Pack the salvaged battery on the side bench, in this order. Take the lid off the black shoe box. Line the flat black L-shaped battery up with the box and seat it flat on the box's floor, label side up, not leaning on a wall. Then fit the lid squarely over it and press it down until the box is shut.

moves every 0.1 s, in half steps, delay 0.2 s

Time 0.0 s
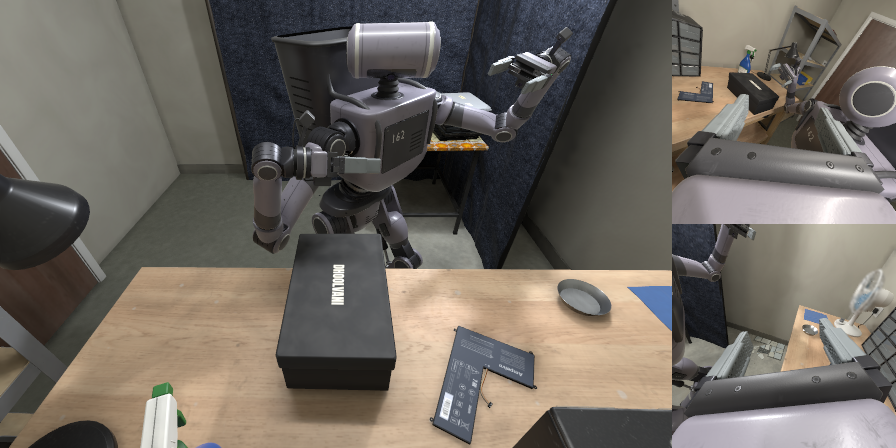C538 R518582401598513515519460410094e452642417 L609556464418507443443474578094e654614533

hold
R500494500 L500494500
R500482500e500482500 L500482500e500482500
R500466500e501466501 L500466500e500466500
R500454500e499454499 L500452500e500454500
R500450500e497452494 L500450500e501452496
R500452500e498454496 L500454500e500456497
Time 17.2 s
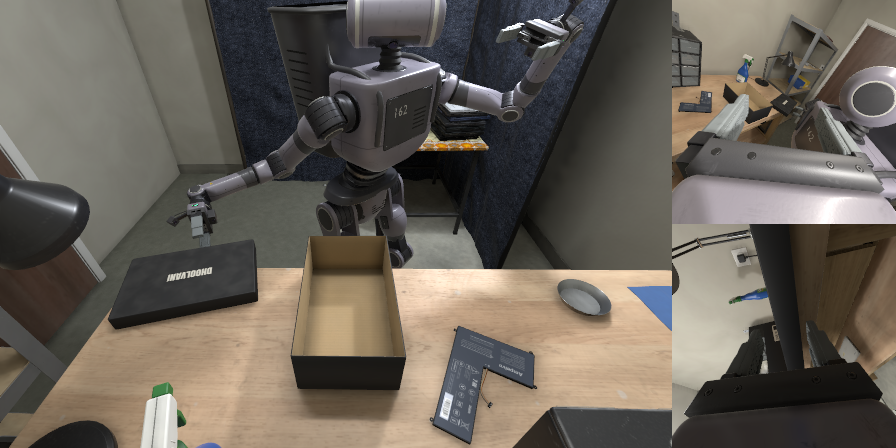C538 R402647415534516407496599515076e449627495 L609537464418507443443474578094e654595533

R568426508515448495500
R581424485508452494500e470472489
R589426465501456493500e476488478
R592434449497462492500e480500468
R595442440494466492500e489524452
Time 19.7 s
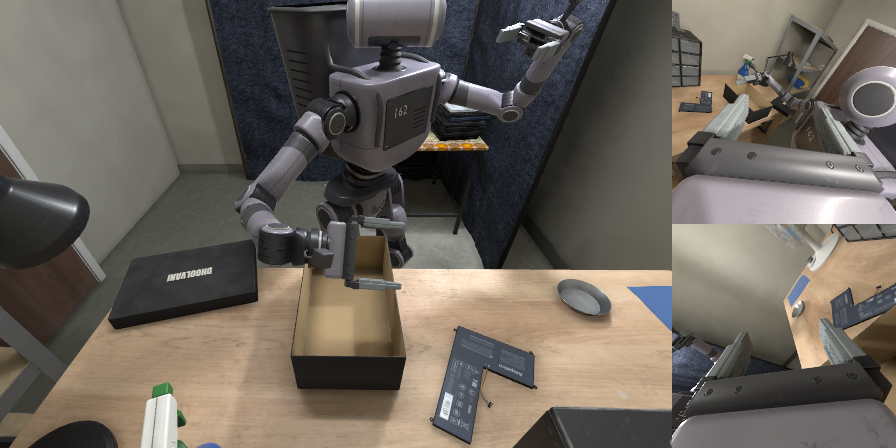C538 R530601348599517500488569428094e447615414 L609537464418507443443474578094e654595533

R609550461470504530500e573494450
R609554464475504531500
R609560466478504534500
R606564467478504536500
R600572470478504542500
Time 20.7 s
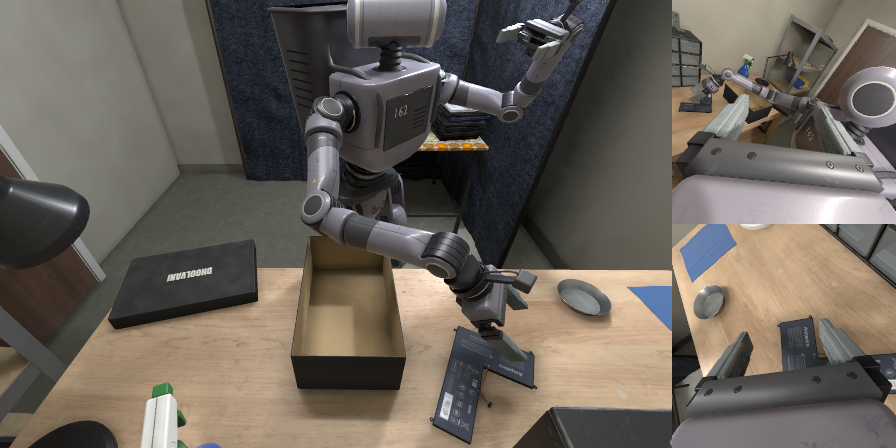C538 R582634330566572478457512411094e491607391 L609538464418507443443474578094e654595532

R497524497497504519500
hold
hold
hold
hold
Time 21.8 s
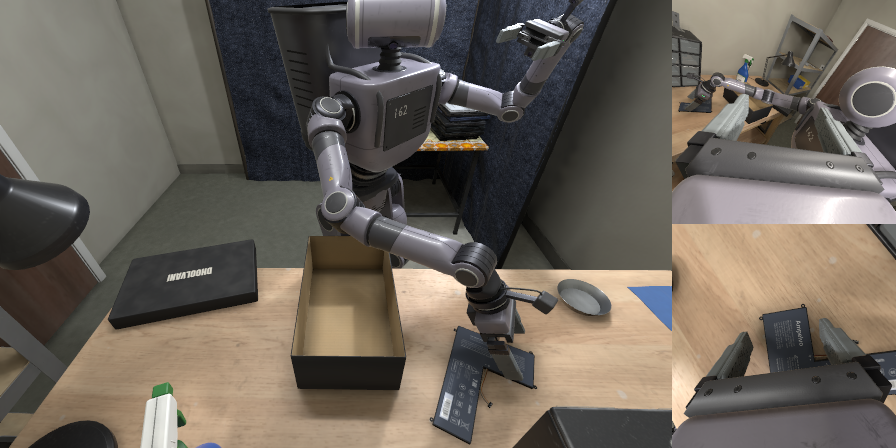C538 R583648329549583474453500412094e502605392 L609538464418507443443474578094e654595533

R499522499
R500518500
hold
hold
R500514500
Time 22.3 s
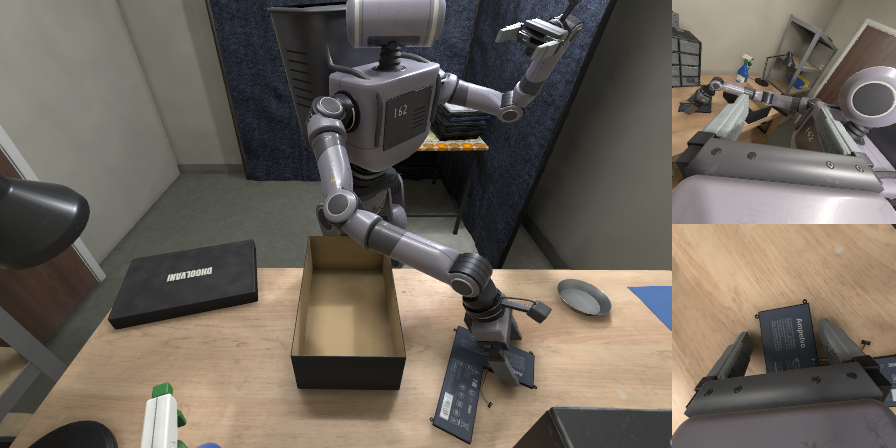C538 R583652329550583474452501412094e504607393 L609537465418507443443475578094e654595533

R500510500
R500504500
R500500500499500501473
R500498500
hold
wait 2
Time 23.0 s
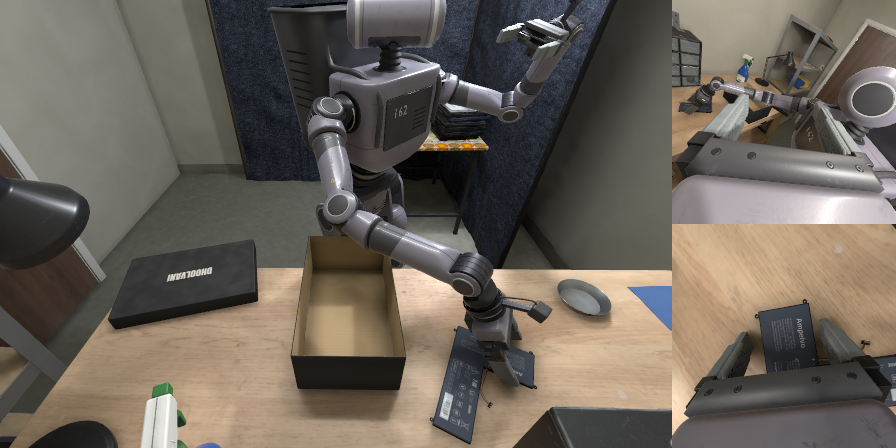C538 R583652329549583474452500412094e503607392 L609538464418507443443474578094e654595533

hold
hold
R500492500500500500493
R500480500
R499454499
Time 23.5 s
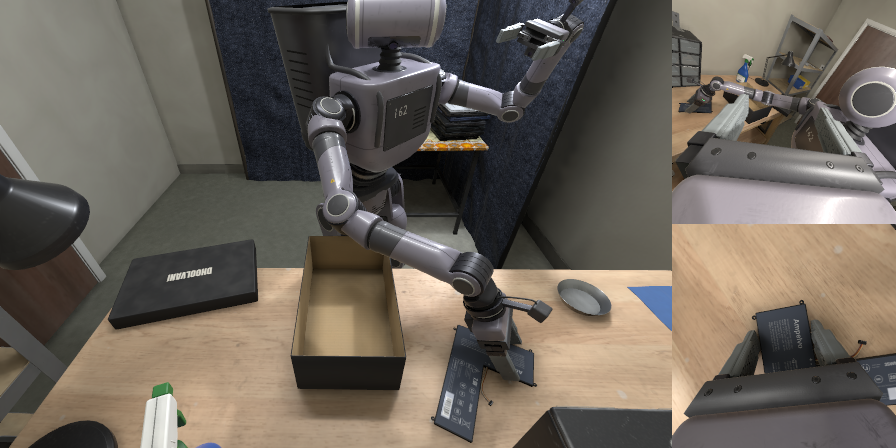C538 R583652329549583473452500412073e503607392 L609537464418507443443474578094e654595532

R499436499
R500438500
R501452501
R500472500
hold
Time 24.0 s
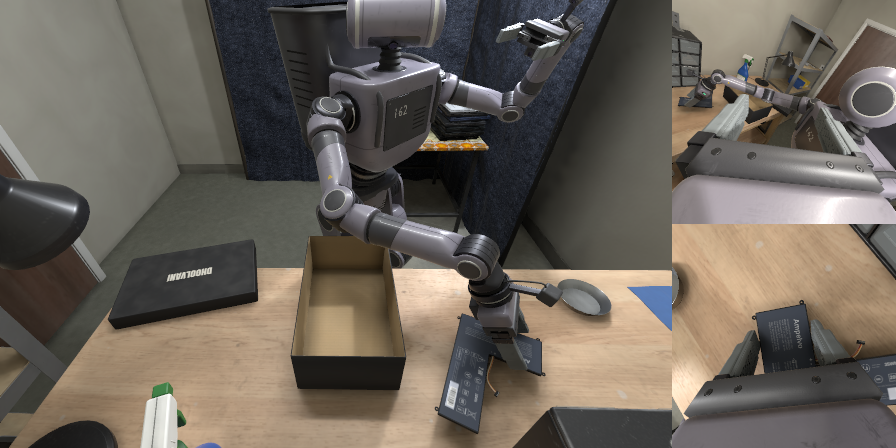C538 R583641329549583473452500412073e502603391 L609537464418507443443474578094e654595532

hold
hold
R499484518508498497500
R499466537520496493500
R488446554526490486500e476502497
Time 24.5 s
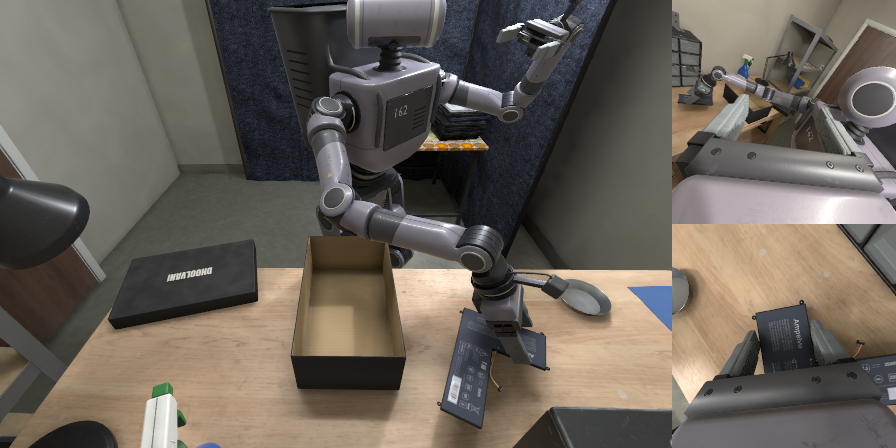C538 R583637329549583474452500412073e502602390 L609538464418507443443474578094e654595532

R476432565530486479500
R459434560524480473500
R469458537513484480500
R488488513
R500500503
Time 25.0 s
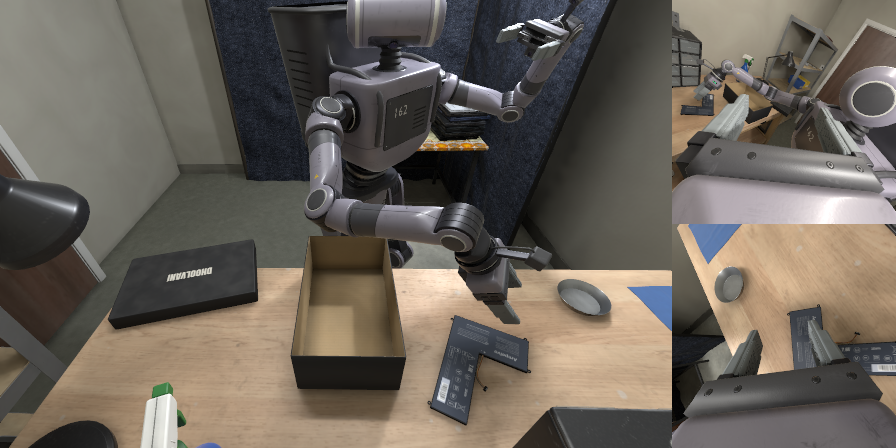C538 R579623343564577497464526410066e492603390 L609538464418507443443474578094e654595533

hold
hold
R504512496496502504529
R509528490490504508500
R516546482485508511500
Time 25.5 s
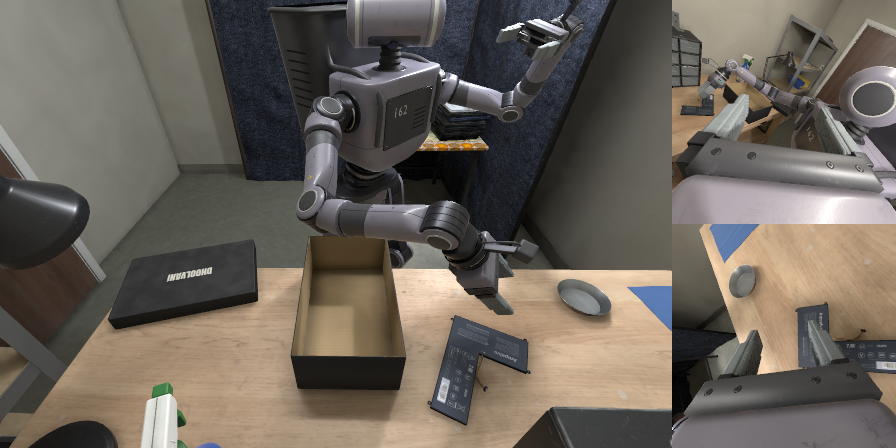C538 R577621344567575500468529410066e489603390 L609537464418507443443474578094e654595533

R519560476481510515500
R521566473478512518500
R520562475480512517500
R515548481484508512500
R509534487488506508500
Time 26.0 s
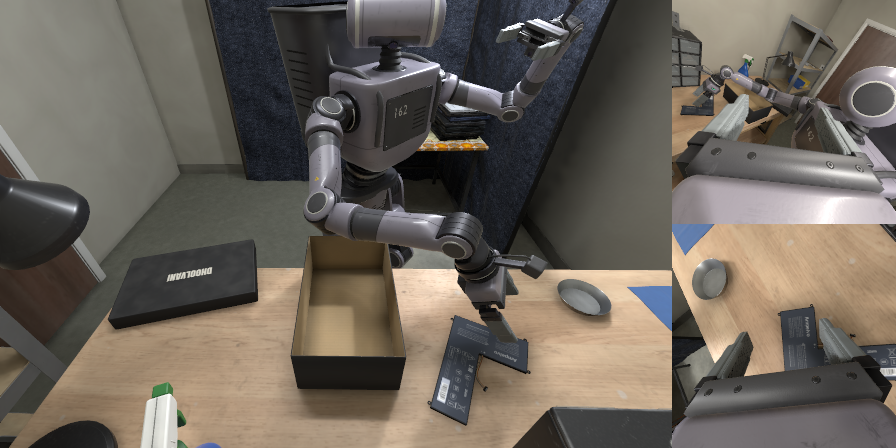C538 R581634339556581484458511410094e494605391 L609537464418507443443474578094e654595533

R504516493493504505500
hold
hold
R500500500
hold
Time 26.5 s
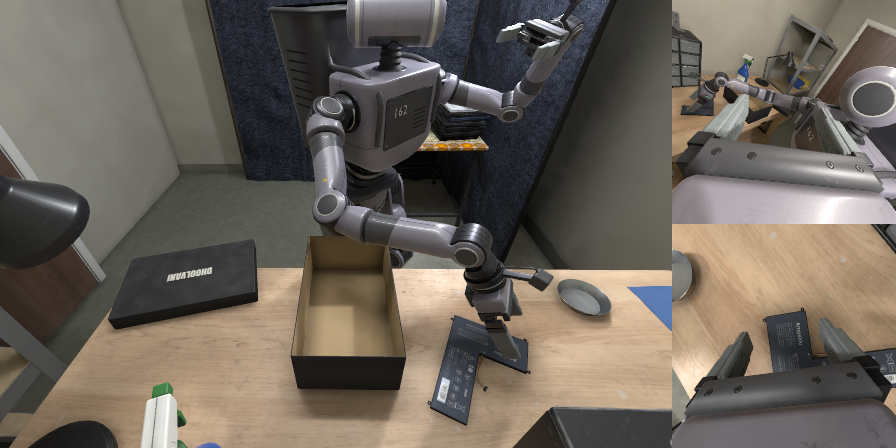C538 R584642336549583474453500412094e498607392 L609537464418507443443474578094e654595533

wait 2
R501512499
R501526499
R503540500
R503546500500502500500
R503542500
R500532500
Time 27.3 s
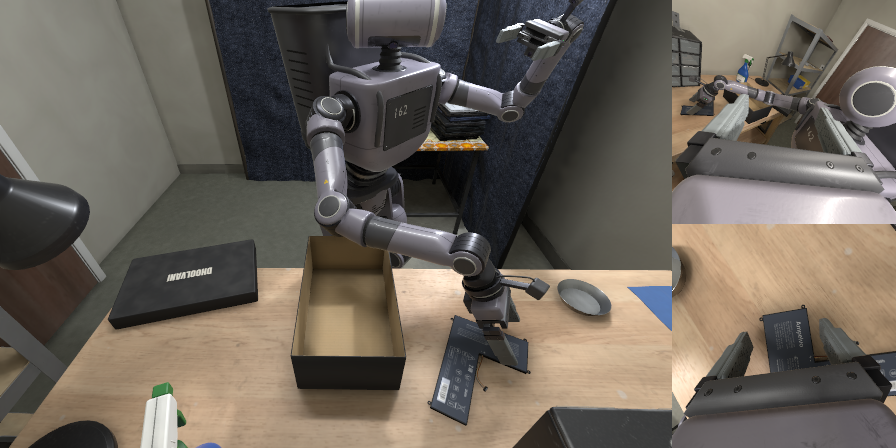C538 R584648336549583474453500412094e499608392 L609537464418507443443474578094e654595533

R500520500
R500518500
R500520500
hold
hold
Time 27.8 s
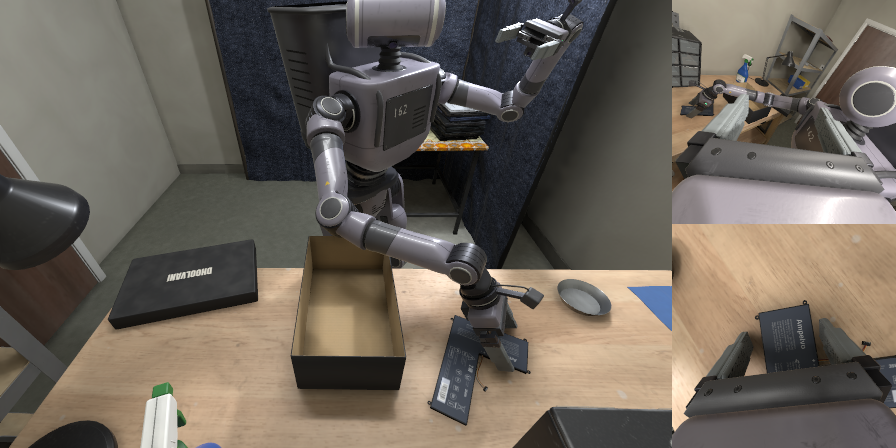C538 R584652336550582474452501412094e499610393 L609537465418507443443475578094e654595533

R500514500
R500510500
R500504500
R499500499499500501472
R500498500
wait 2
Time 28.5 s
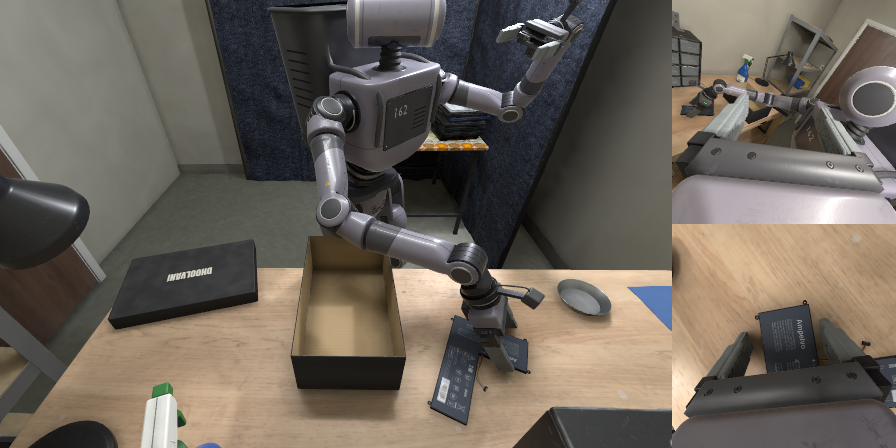C538 R584652336550583474453501412094e499610393 L609538464418507443443474578094e654595533

hold
hold
R499498499500500500491
R499492499
R500480500
R500454500
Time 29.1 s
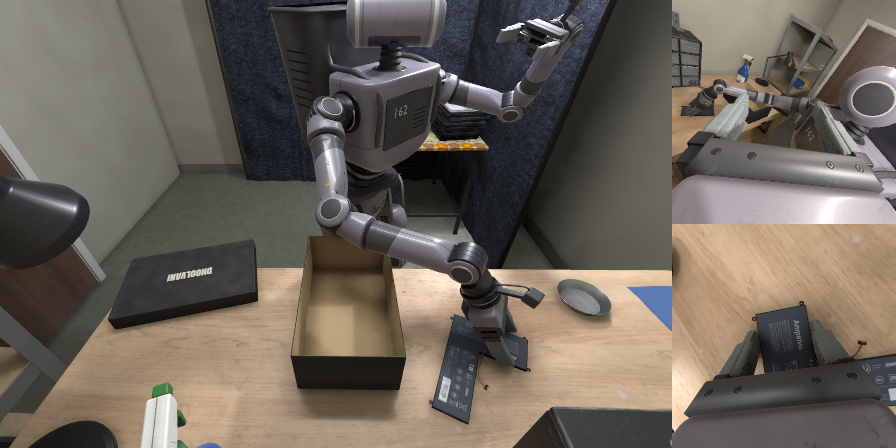C538 R584652336549583473452500412073e499610393 L609537464418507443443474578094e654595533

R500436500
R500438500
R500452500
R500472500
hold
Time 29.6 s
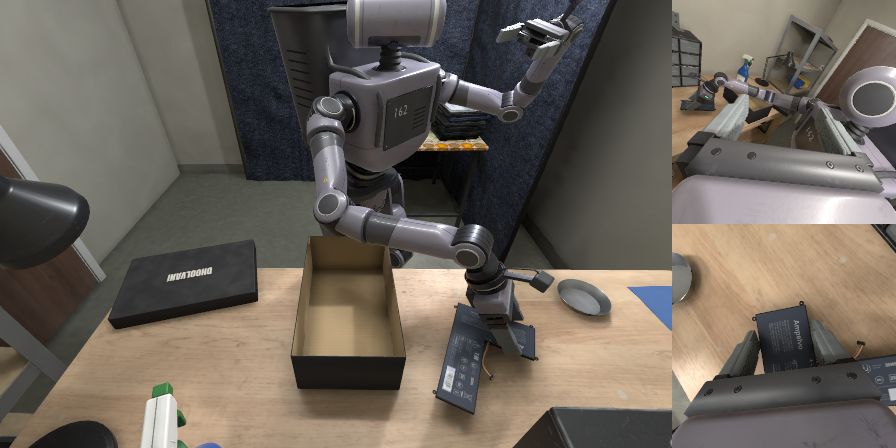C538 R584641336550583473452500412073e498606391 L609537464418507443443474578094e654595533

hold
hold
R501486514507498498500
R500470530515494495500
R494446546521490489500
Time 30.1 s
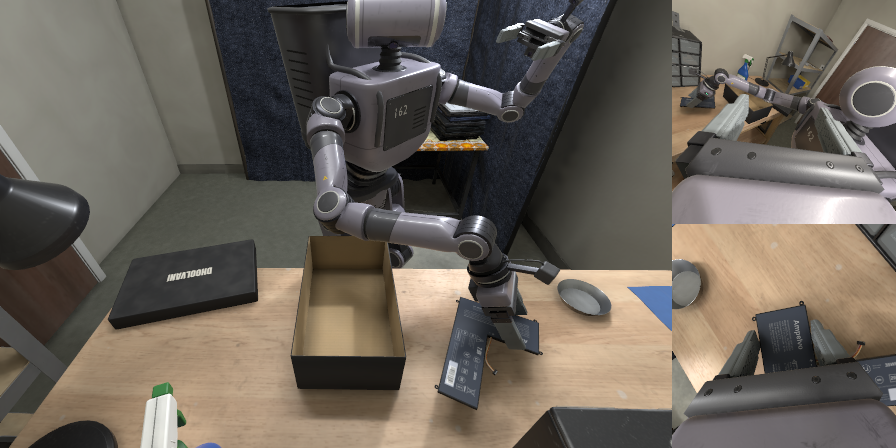C538 R584637336550583474453500412073e498605391 L609537464418507443443474578094e654595533

R483430555525486485500
R467422554523480480500
R456426549519476476500e443504503
R445436542510476474500e434510507
R439446537500474473500
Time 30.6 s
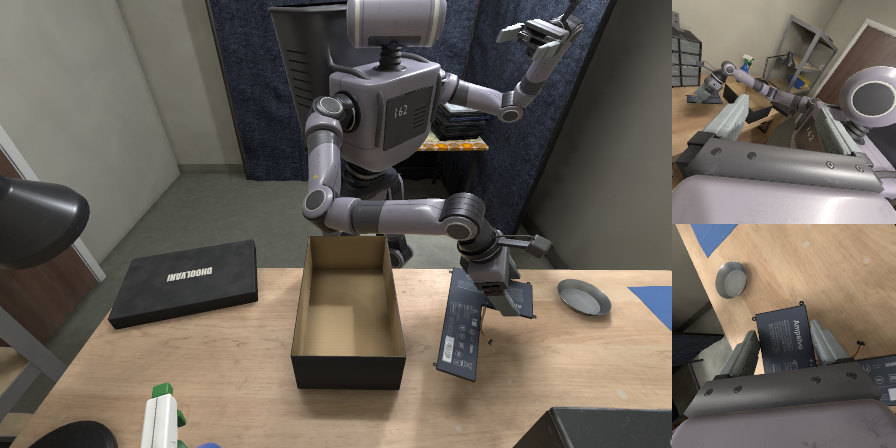C538 R581622348561579495464522409073e491603390 L609537464418507443443474578094e654595533

R435454533492474474500
R434460532487474475500
R429464530482476478500
R426470528476478481500
R418478525474480487500e414484535
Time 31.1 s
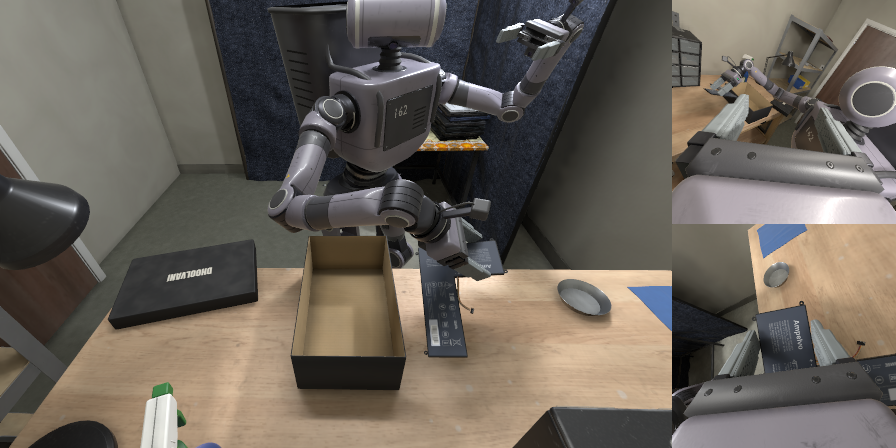C538 R564608358578562510492525404073e471605393 L609537464418507443443474578094e654595533

R413484521473484494500e417480541
R410496519475488501500e430492544
R409512517478494510500e447514546
R406528520485500519500e458530549
R403542523491506527500
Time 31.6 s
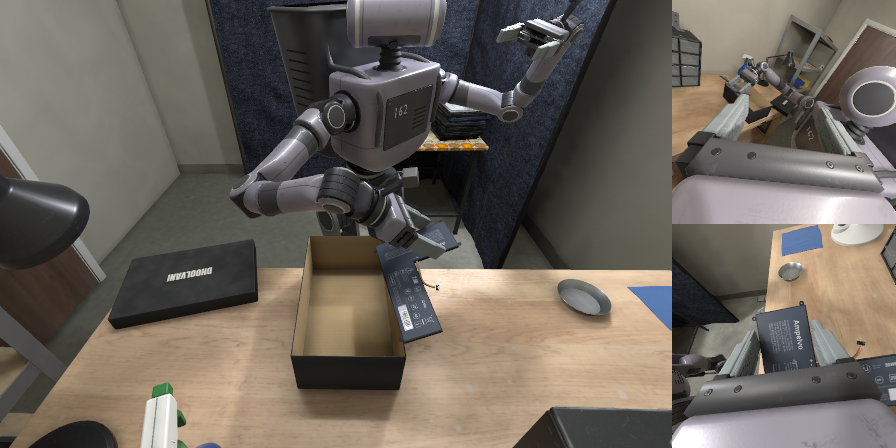C538 R542602364582557509510502400073e449601404 L609537464418507443443474578094e654595533

R409548523497512533500
R419550521503516535500e472510537
R437542516506516532500e476498527
R455532511504512525500
R473520503504508517500
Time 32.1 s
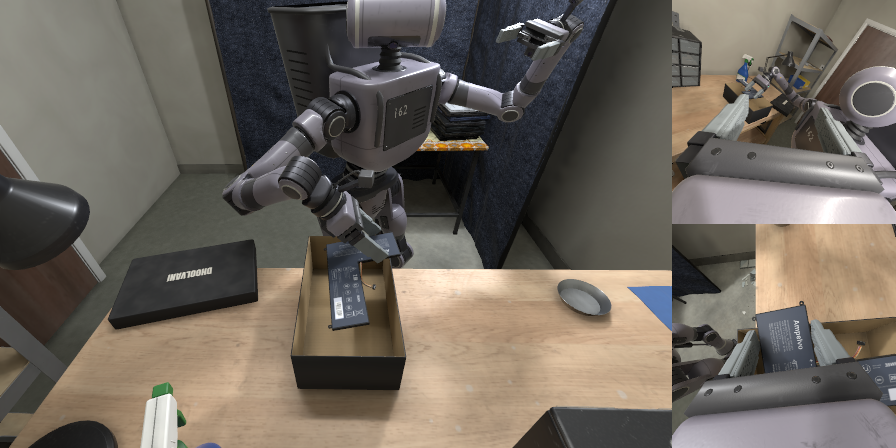C538 R518613370566575500504497400073e439608416 L609537464418507443443474578094e654595533

R489510501
hold
hold
hold
R501508499500502500500
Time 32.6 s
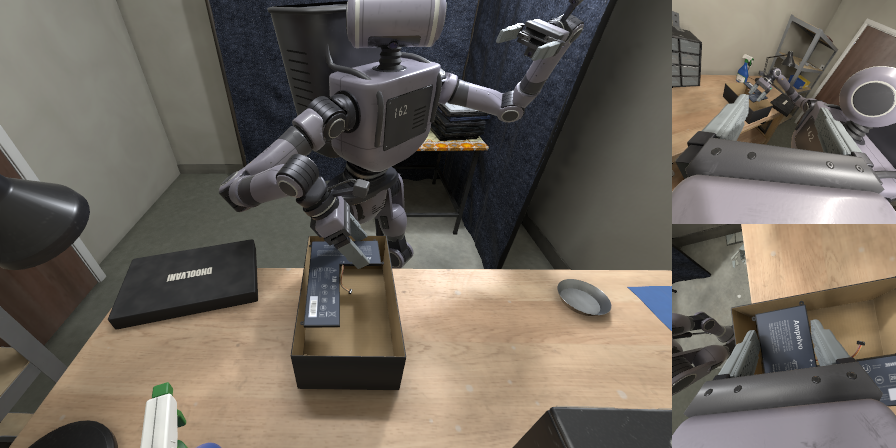C538 R512618372556583499498500400073e437607418 L609537464418507443443474578094e654595533

R506522497
R507546498500502500500
R507566498500504500500
R503582500
R500590500
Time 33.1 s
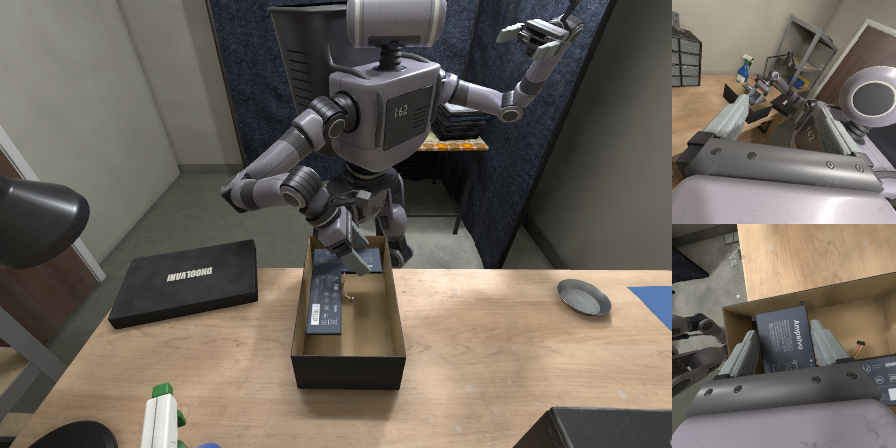C538 R513623371556583498496500400073e437609420 L609538464418507443443474578094e654595533

R500590500
R500580500
R499558501
R499536501
R500520500
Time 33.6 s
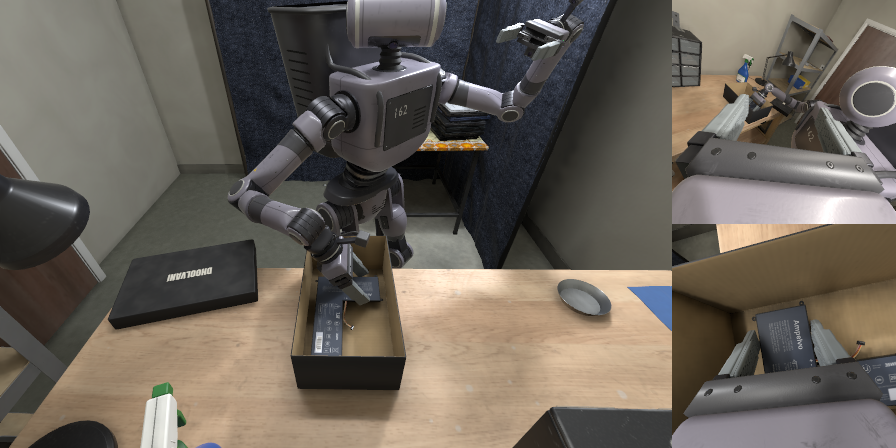C538 R513648371556583498495501400073e438617427 L609537464418507443443474578094e654595533

R500510500
R500506503
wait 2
R500504503
R500502503
R500500503
R500498503503498500512
hold
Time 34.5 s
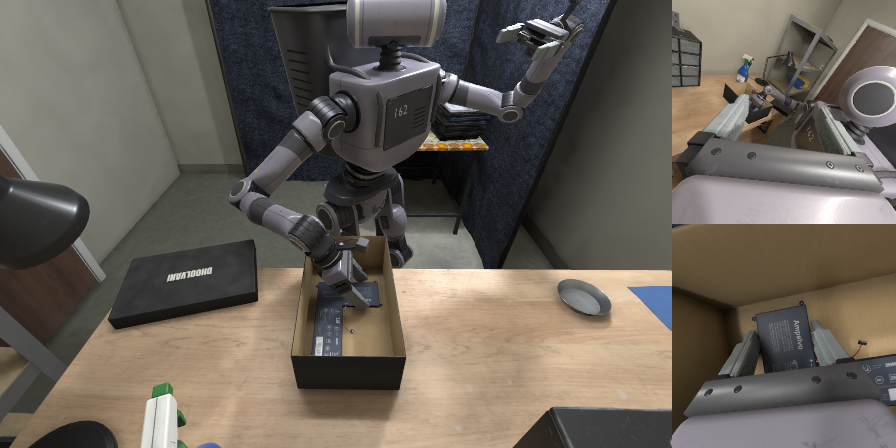C538 R513651371556583496495499400073e438619429 L609538464418507443443474578094e654595533

hold
R500500500500500500500
hold
hold
R500498500
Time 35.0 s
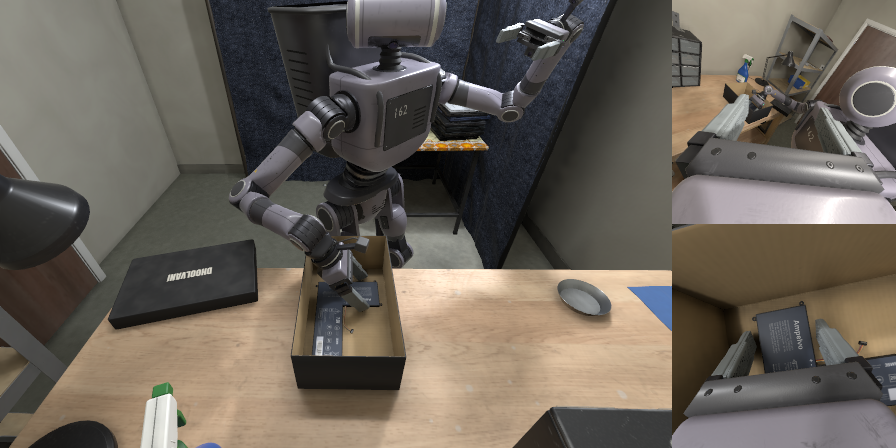C538 R513651371556583497495499400085e438619429 L609537464418507443443474578094e654595533

R501486499
R501470499
R500442500
R499416499
R500400500
R500396500501502499472
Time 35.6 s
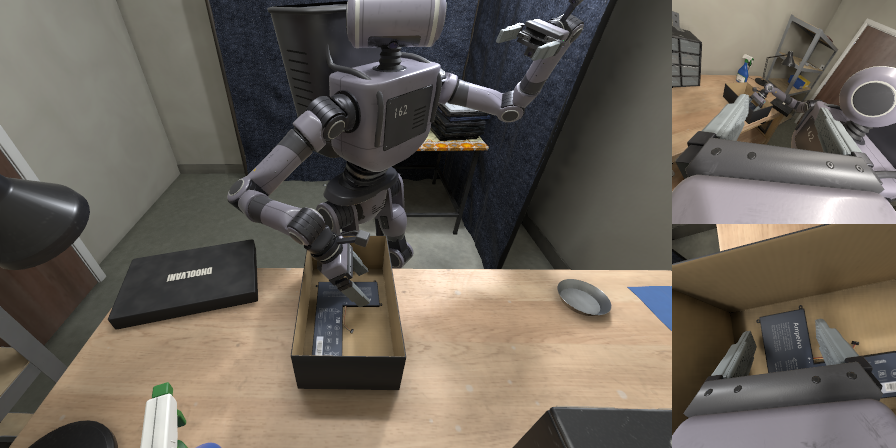C538 R513644371556583497495500400085e438617427 L609537464418507443443474578094e654595533

R497404500501508493500
R490416505501514484500
R471438517501524472500
R449460529502534462500
R426478540505538459500
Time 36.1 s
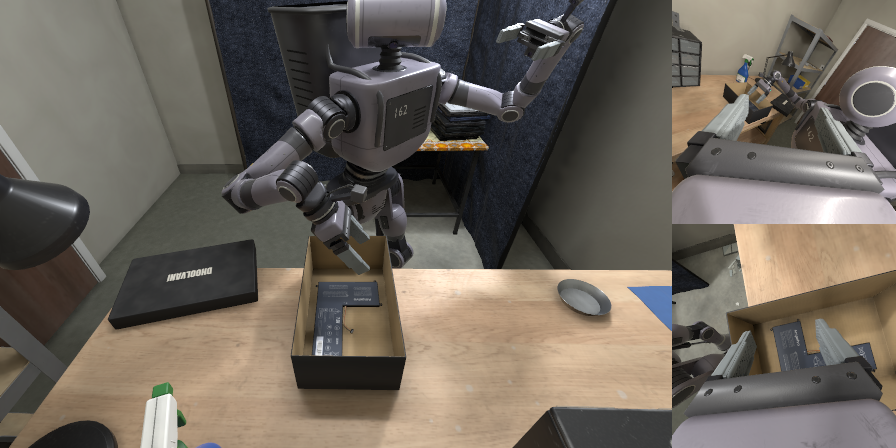C538 R512618372560579494490500401085e437611421 L609538464418507443443474578094e654595533

R410488548509538457500
R405498551514536458500
R401506553515534460500e520540626
R398510553515534460500e519522622
R395510550518536459500
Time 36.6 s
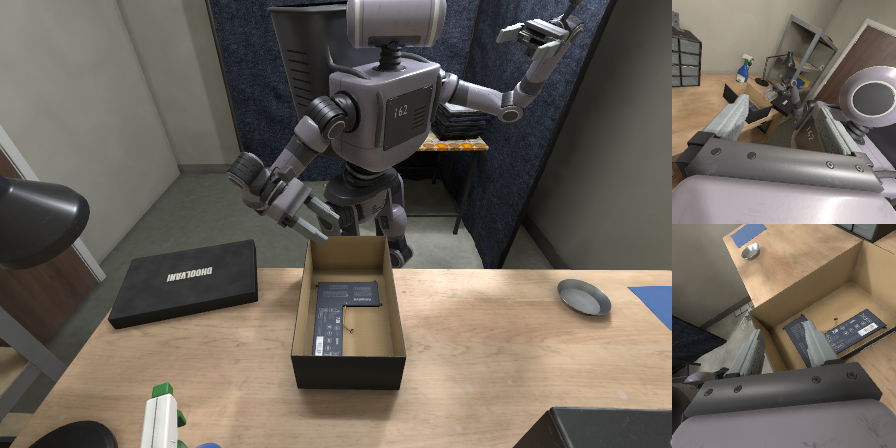C538 R492612383581553474460516410057e443633449 L609537464418507443443474578094e654595533

R396512549519536458500
R396516549519534458500
R392518551521534459500e513484584
R389518551522536461500e505474578
R386520551521538462500
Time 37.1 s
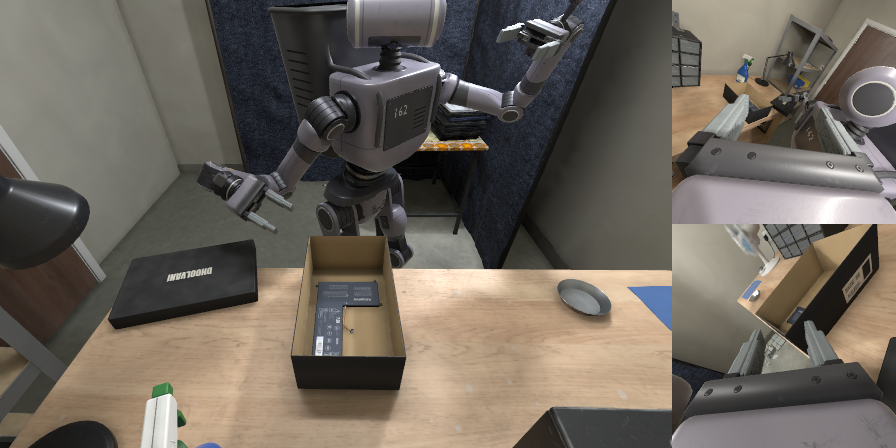C538 R467614396584529455446544428057e451637476 L609537464418507443443474578094e654595533

R388524549521536462500
R388530547524536462500
R389536542524536462500
R390546538522536464500
R395554532522538464500
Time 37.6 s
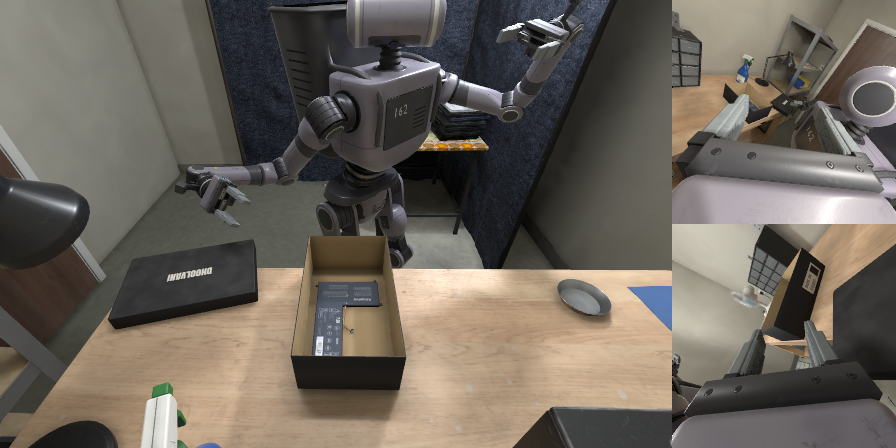C538 R433620411570509429451578461057e452632491 L609537464418507443443474578094e654595533

R405562519522538464500e496498499
R417568505522538464500e498506490
R434576486522540464500
R451578474521538465500
R469566472517532472500
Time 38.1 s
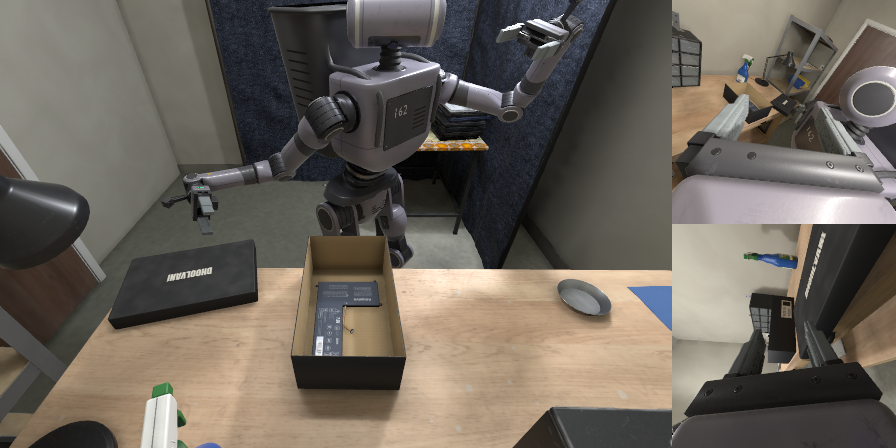C538 R407634418545504411475596492057e450630493 L609538464418507443443474578094e654595533

R485550475512522481500
R494526486507512490500
R498510496
hold
hold
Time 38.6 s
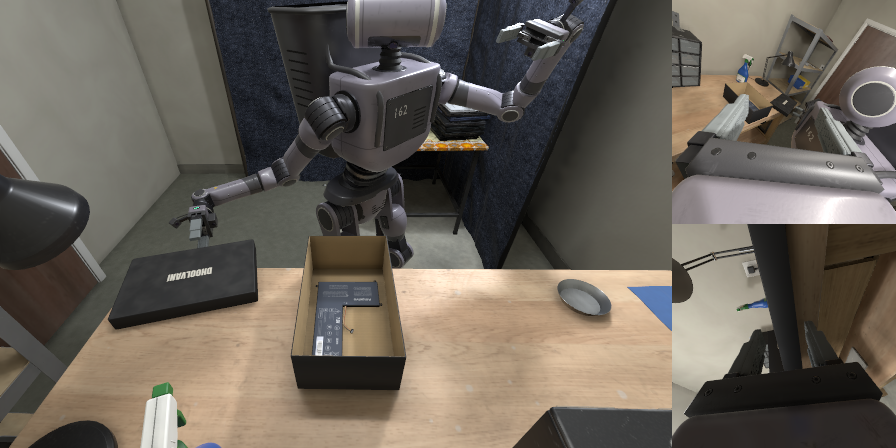C538 R399649413523509403498600509057e453633491 L609537464418507443443474578094e654595533

R501500493
R502500489
R503498484
R503498481
R505500483
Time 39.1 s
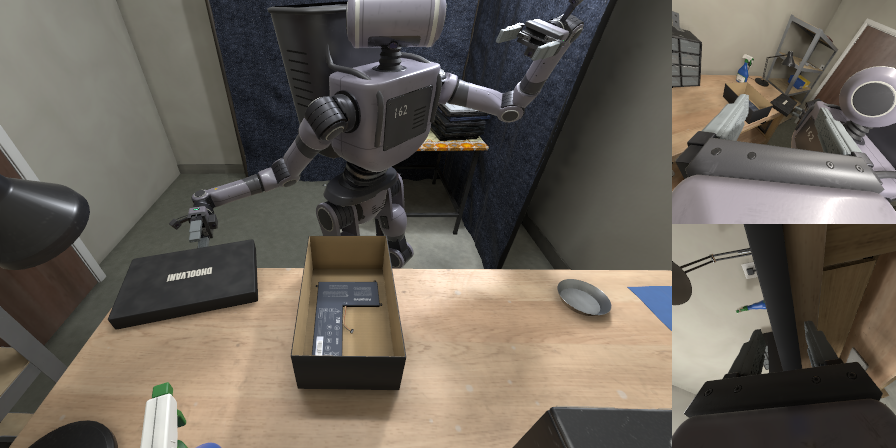C538 R399650412523509403498600509057e453633490 L609537464418507443443474578094e654595533

R504500487
R502500491
R503500494
hold
hold
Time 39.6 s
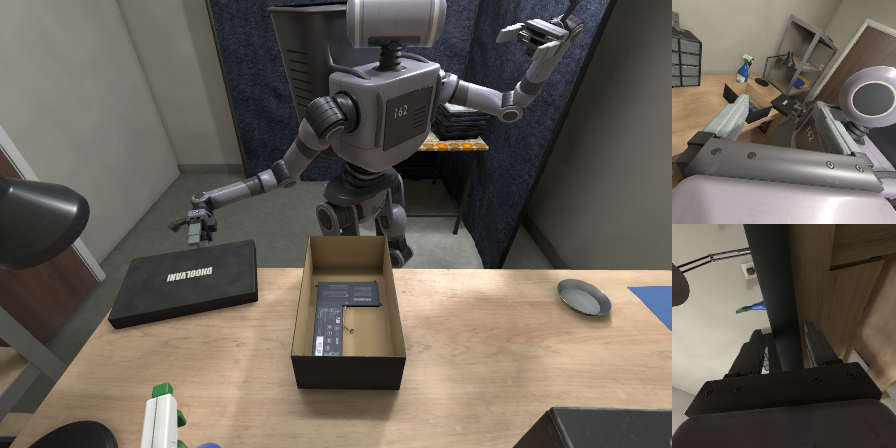C538 R400649407523509403498600509057e453634489 L609537464418507443443474578094e654595533

R500500500500500500475
hold
hold
hold
hold
hold
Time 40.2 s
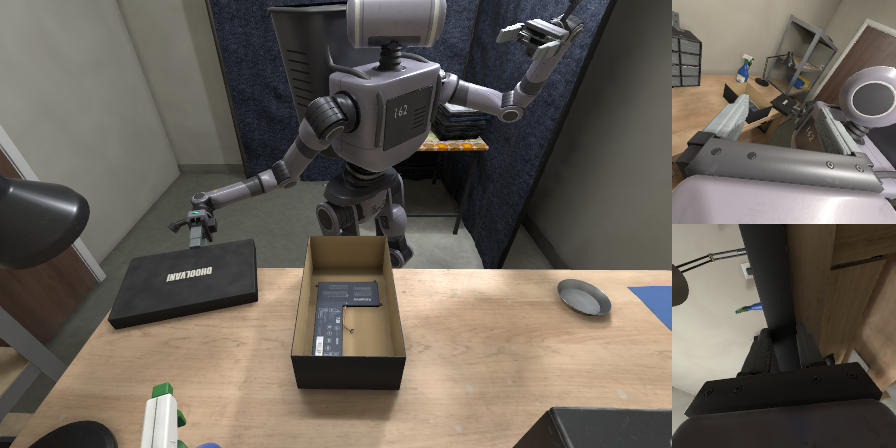C538 R400649407523509403498600509035e453634489 L609537464418507443443474578094e654595533

R500500500500500500495
R500494500
R500484500
R499468501
R499454501
R500454500e500496508
R500464500e502498504
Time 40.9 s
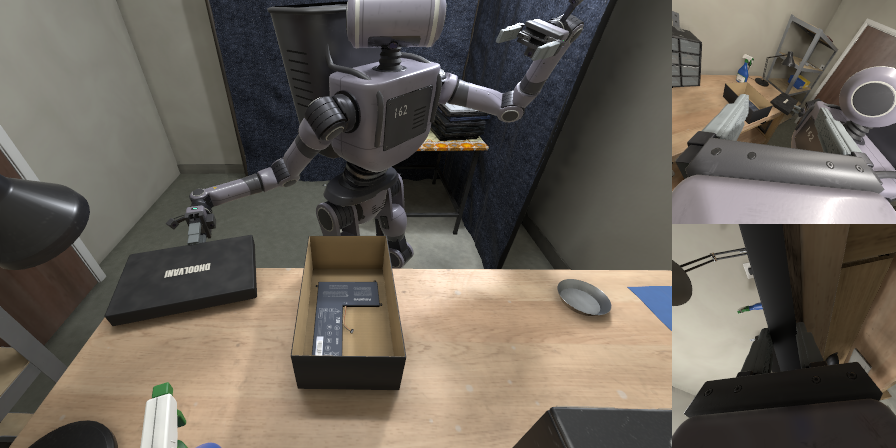C538 R400645407523510403498600509035e453633490 L609537464418507443443474578094e654595533

R500480500
hold
R500500500497500500500
R501500499
hold
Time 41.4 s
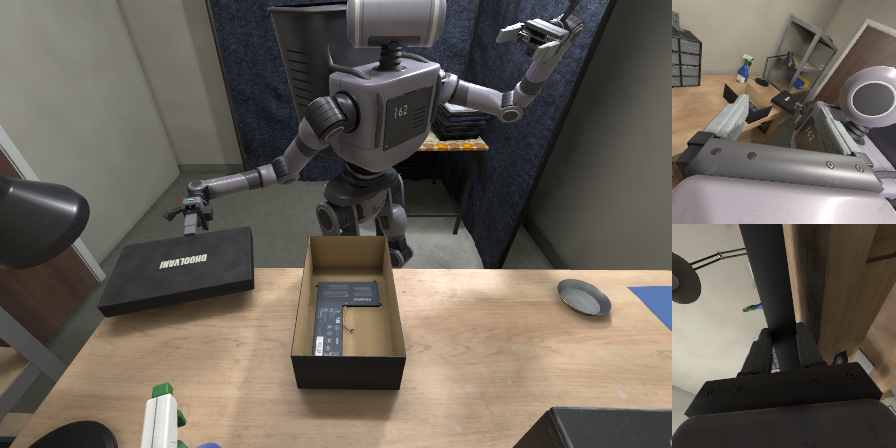C538 R400638407523509403498600509035e453632492 L609537464418507443443474578094e654595533

R501498499
R507486498500494497500
R515470492498484493500
R534454477497474492500
R554446465495468490500
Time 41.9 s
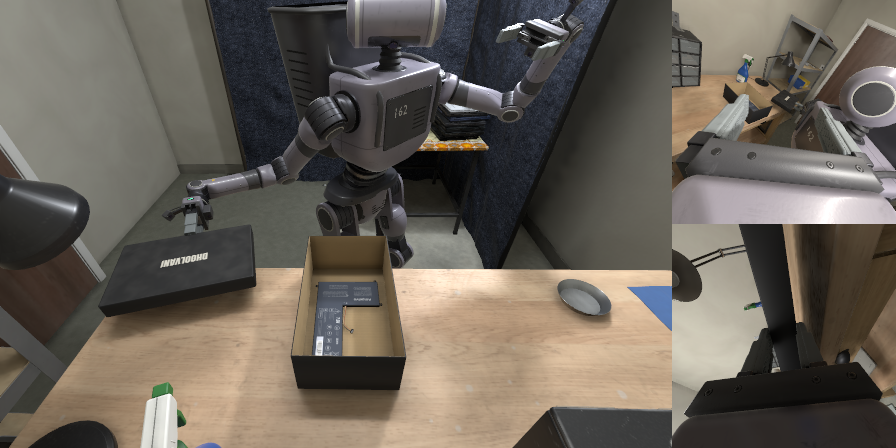C538 R401636407526508404499600508035e452632492 L609537464418507443443474578094e654595533

R569444454495464490500
R577452448495464493500
R582460445494464495500
R585466445494466495500e485508454
R585472445494466497500e488510448
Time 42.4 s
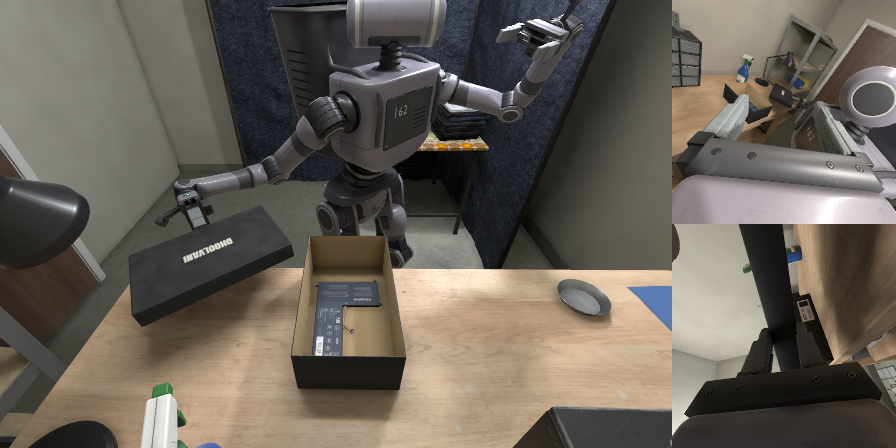C538 R418623395555502416504600505035e445629486 L609537464418507443443474578094e654595533

R587478446494464500500e486506444
R590482449493464502500
R591482450493464505500
R588484453495466506500
R588484453496466507500
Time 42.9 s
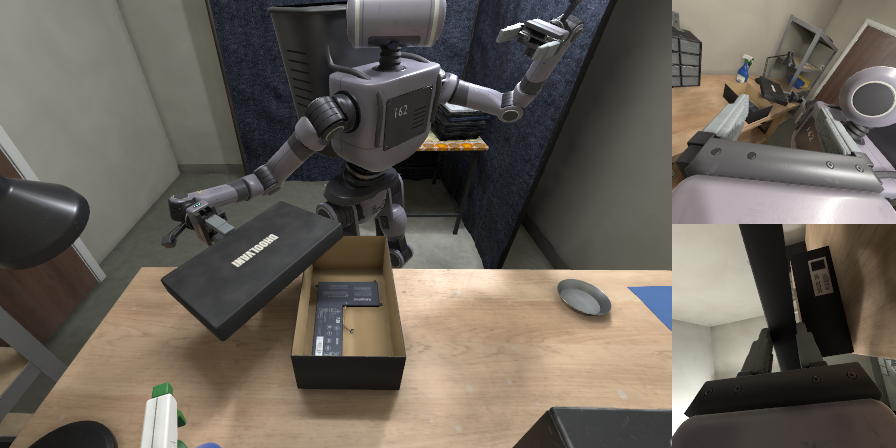C538 R442616380580497439504600501035e441630472 L609537464418507443443474578094e654595533

R588484453496468507500
R588484453496468510500
R586484453498470511500
R583484456498470511500
R575488462498468514500
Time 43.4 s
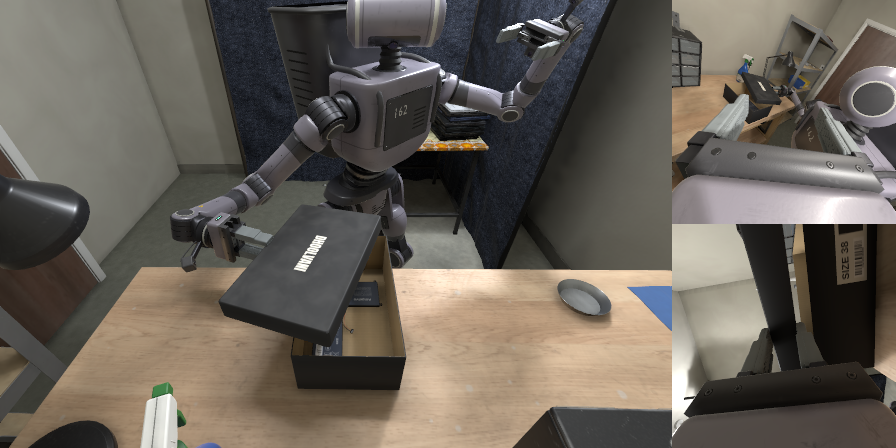C538 R466612367595503468496600497035e437628454 L609537464418507443443474578094e654595533

R561494469501468517500
R539500481501476514500
R521504492502484510500
R507504498502492504500
hold
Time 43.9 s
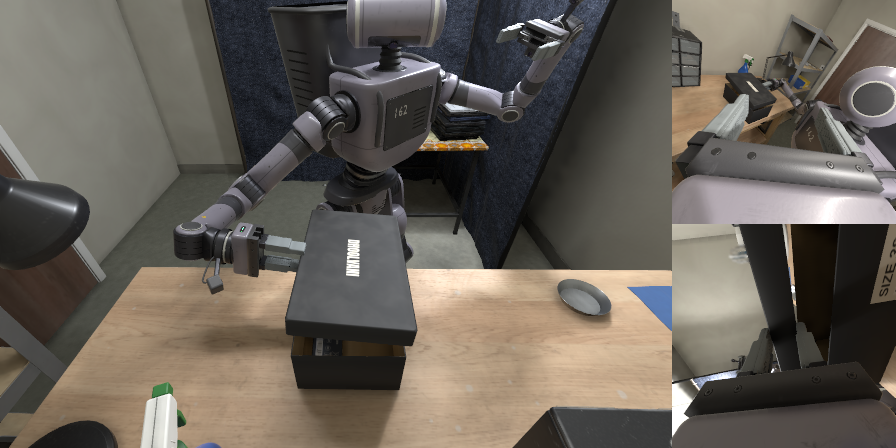C538 R482610359599515493484599494035e435618433 L609538464418507443443474578094e654595533

R500500500500500500500
hold
hold
R497504500
R496510502499498501500
R496516502
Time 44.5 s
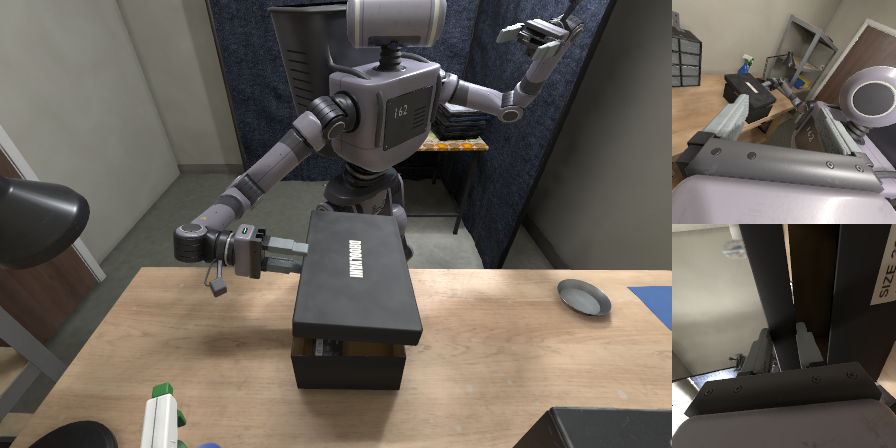C538 R483610359598518496482598494035e435617431 L609537464418507443443474578094e654595533

R497520500
R497518497
R496514496
R494508495
R491504492
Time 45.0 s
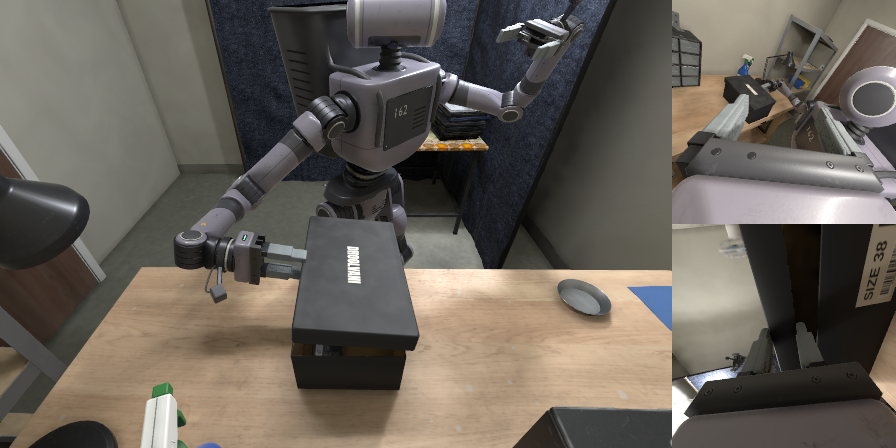C538 R482615359598518497482598494035e436617431 L609537464418507443443474578094e654595533

R493504493
R494508495501500496500
R496512496503500494500
R497514497503500494500
R496514499503500494500
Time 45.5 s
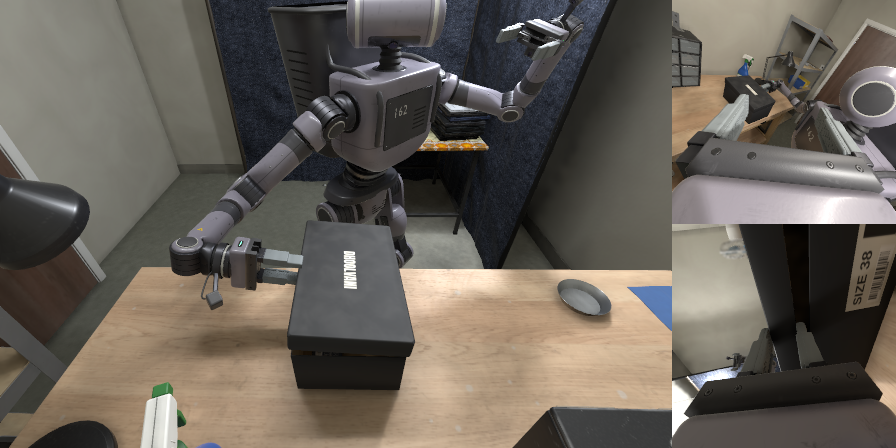C538 R480616357598517497483598494035e436617430 L609537464418507443443474578094e654595533

R496516499504502496500
R497516497504502496500
R497516497503500494500
R497516497503500494500
R497516500
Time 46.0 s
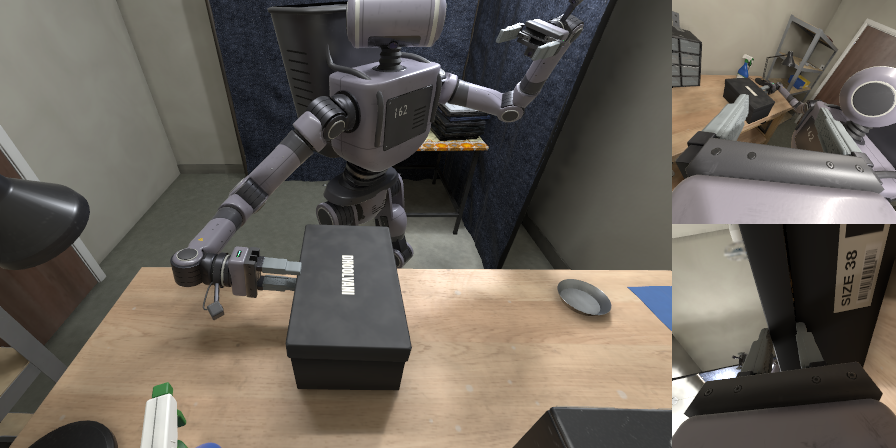C538 R479621357599512497488599498035e437619429 L609537464418507443443474578094e654595533

R497518500501500499500
R499520499
R501516499
R500512500
hold
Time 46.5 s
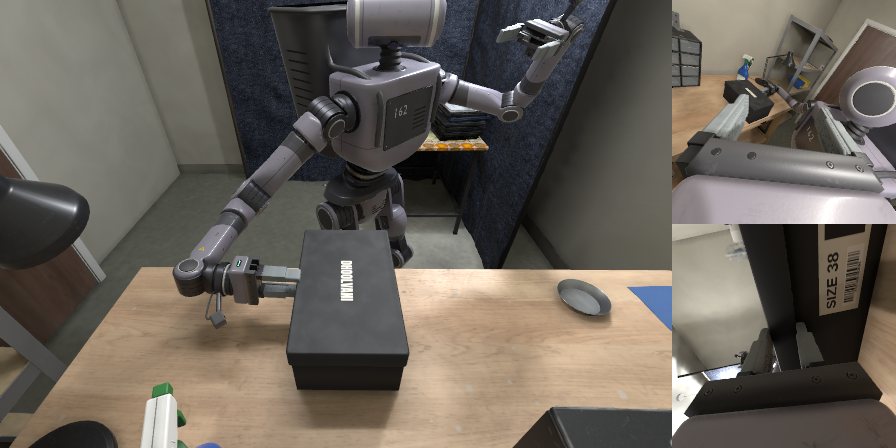C538 R479626356600509498491600499035e439620428 L609537464418507443443474578094e654595533

hold
hold
R500500500500500500514
hold
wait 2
R496500499
